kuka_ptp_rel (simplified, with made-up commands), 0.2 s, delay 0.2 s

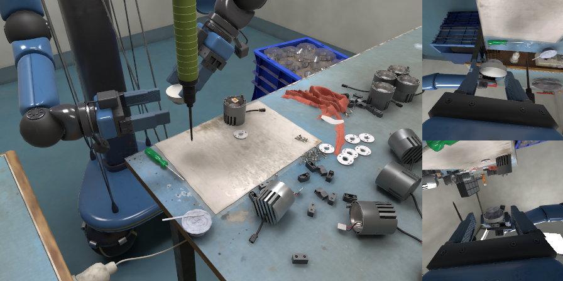R joints 14 16 67 91 -86 -97, 578 -111 127, 31 95 0, -95 31 0, 78. L joints -14 36 71 43 -100 -76, 594 -65 163, -12 -66 -74, 98 -18 0, 57. Torso joints 745. Camera 1094 -367 490, -62 47 -63, 61 79 -1

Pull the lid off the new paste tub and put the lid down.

R: PTP_REL {A1 -2.46, A2 0.67, A3 -1.10, A4 0.45, A5 2.42, A6 -0.93}
L: PTP_REL {A1 0.03, A2 0.03, A3 -0.07, A4 0.01, A5 0.01, A6 -0.04}
L: GRIP(46.0)
